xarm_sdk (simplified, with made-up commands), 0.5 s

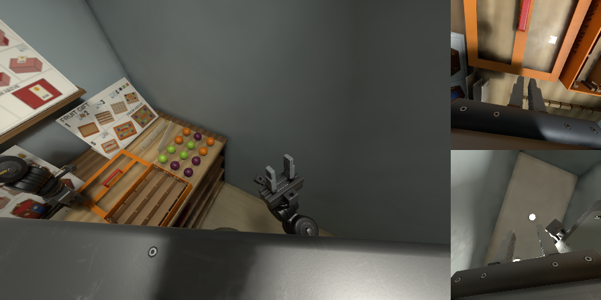R 286 -110 482, 18 30 94, -56 82 -15, 40. L 274 636 127, -1 0 -100, -42 -91 0, 10. Base. Camera 121 4 783, 56 3 -83, 5 -100 0
right.set_servo_cartesian([285.7, -109.7, 481.6, -9.2, 18.0, 31.5])
right.set_gripper_position(311)
left.set_servo_cartesian([273.7, 636.0, 126.6, 179.8, 0.5, -25.1])
left.set_gripper_position(77)
base.move(0.0, 0.0, 0.0)

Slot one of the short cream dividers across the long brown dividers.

right.set_servo_cartesian([285.8, -109.4, 481.8, -9.2, 18.0, 31.5])
left.set_servo_cartesian([215.5, 764.7, 119.6, 180.1, 0.1, -25.5])
base.move(-0.1, 0.0, 0.0)
